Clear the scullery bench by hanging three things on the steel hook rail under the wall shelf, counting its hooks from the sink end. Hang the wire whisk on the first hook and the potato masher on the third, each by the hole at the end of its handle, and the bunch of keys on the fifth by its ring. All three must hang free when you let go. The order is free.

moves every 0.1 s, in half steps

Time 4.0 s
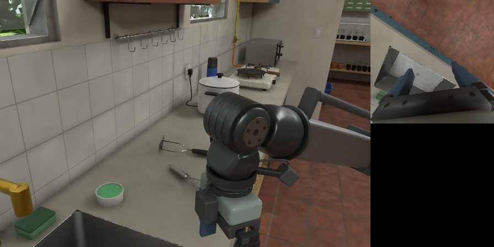C523 R519592335500600500538500408094e539543347

R500500500500500500460
R498502521500502500460
R494506552500506500460
R491508581500510500500
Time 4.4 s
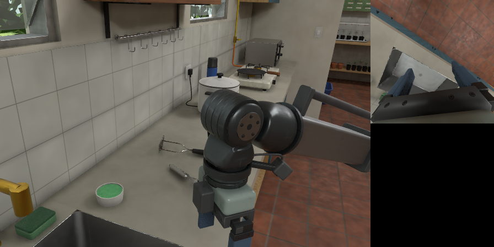C523 R518593343500600500535500406090e538544353

R487510598499514502500
R488512608499518502466
R489514606499520502500
R488514608501520503500
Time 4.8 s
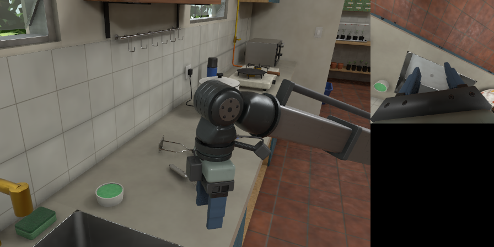C523 R515596366499600499522499402054e537547374

R486514606501520503500
R485514608499522502500
R487516605499522502500
R486518609501524503500
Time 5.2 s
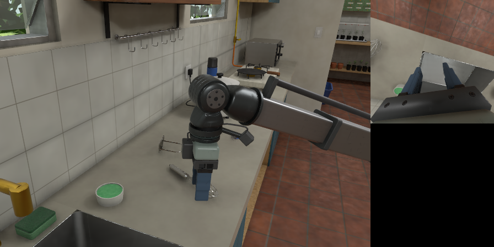C523 R512599390497600498506499400052e536550395

R488518608502524501500
R486520609500524500500
R488520608499524502500
R488520608501526503500
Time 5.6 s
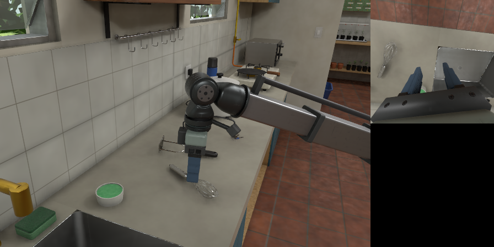C523 R509604414496600499487498401052e535554417

R488522608502526501500
R486524606500526500500
R486526606499526502500
R488526603499526502500
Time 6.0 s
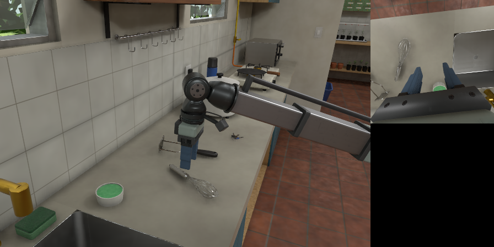C523 R506609437495600499467497406052e533559437

R489530606500528500500
R488532603500528500500
R487532605500528500500
R488534603500528500500
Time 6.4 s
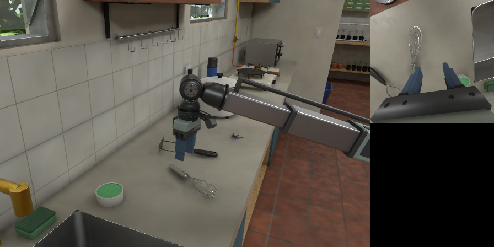C523 R503616460495600499448497415052e531565458

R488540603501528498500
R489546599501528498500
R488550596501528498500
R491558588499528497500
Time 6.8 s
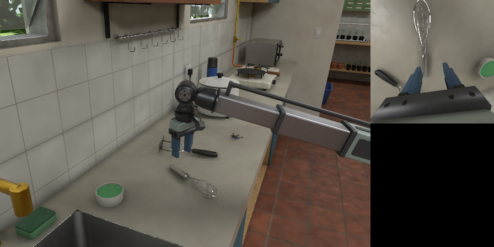C523 R501627482497600501431498428052e527573477

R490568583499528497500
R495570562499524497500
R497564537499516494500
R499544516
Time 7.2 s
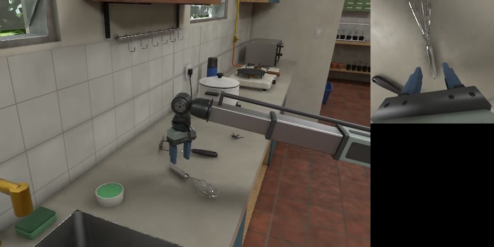C523 R500641494500600500420500440052e524586489

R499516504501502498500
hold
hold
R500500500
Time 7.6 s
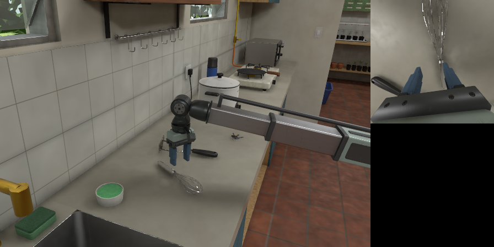C523 R500642494500600500420500440052e524588490

R497500501
R486502507
R470504516499502502500
R455512523
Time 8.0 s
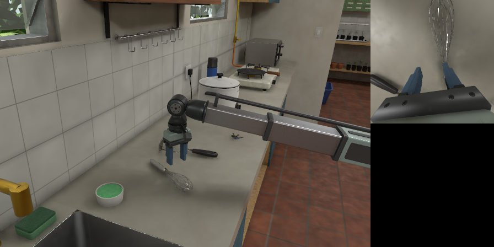C523 R495643496499600500420499441052e521589491

R450520524500502500500
R462526517
R482528509
R495518504
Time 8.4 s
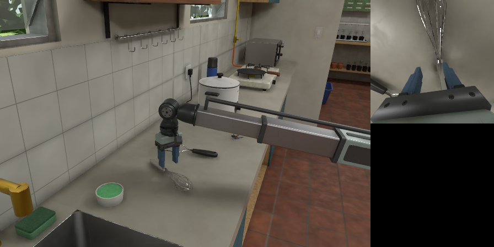C523 R488648499500600500419500441052e513593495

hold
hold
R480494508
R459490518
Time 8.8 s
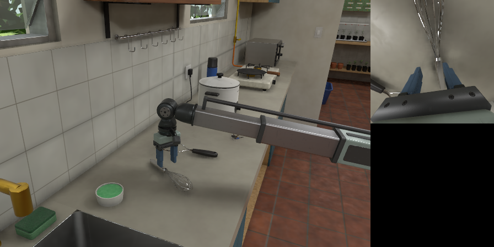C523 R485648501500600500419500441052e511593496

R454498522
R462508517
R479508510
hold
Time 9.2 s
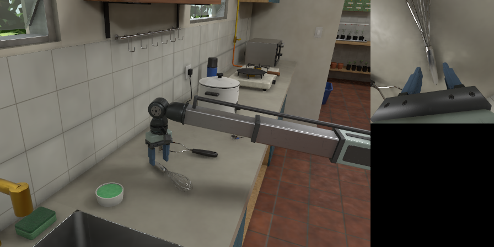C523 R479648504500600500419500441052e503594499

hold
R500500500
R500502500
R501514498
